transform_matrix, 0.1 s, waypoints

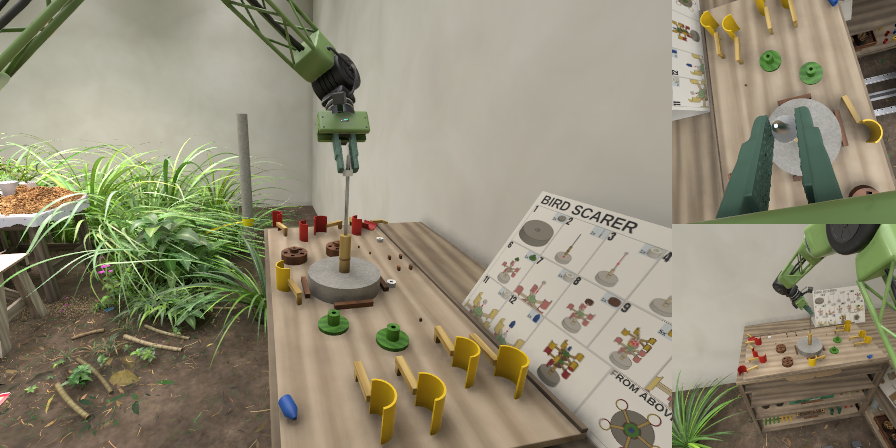R 862 -163 289, -23 -57 -79, -93 38 -1, 20. Base. Camera 433 -738 413, 54 78 -32, 83 -56 3
matrix: -0.301 -0.925 -0.230 0.862 -0.727 0.379 -0.572 -0.163 0.617 -0.005 -0.787 0.289; gripper: 0.020
base: 0.000 0.000 0.000

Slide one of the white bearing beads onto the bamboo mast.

matrix: -0.302 -0.925 -0.230 0.862 -0.728 0.379 -0.571 -0.163 0.616 -0.005 -0.788 0.247; gripper: 0.000
